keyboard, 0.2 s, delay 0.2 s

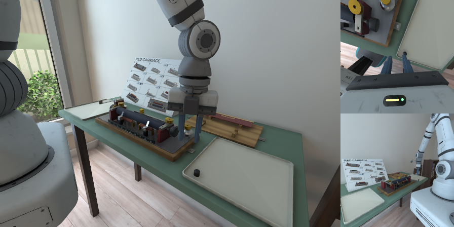R 56 203 356, -1 100 0, 98 1 -20, 28. Base. Camera 307, 1 37 93, 100 -4 0

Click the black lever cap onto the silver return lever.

> d5 f21 s6 e8
